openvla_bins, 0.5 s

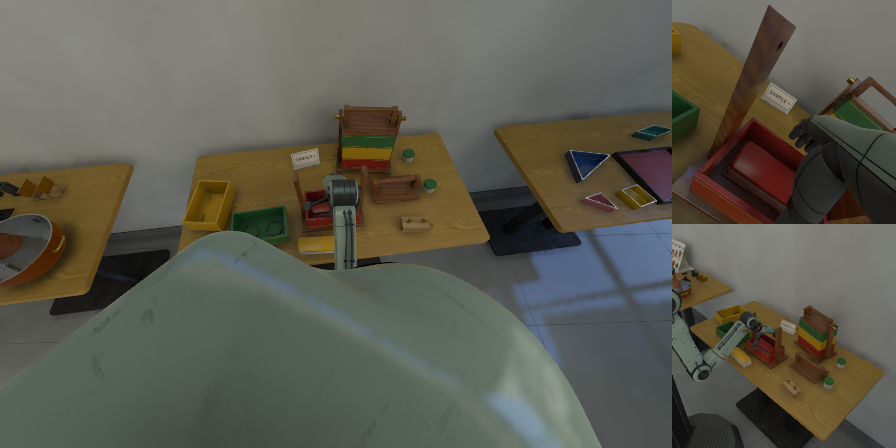R -17 -80 839, 0 46 89, -13 -88 46, 115, tips 19 -24 141, 27 141 138, 5 137 143, -17 137 138. Head 43 63. Camera 1550, 0 -46 -89

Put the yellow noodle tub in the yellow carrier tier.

134 164 88 128 128 128 255 129 127 127 128 125 130 128 128 128 128 130 128 128 128
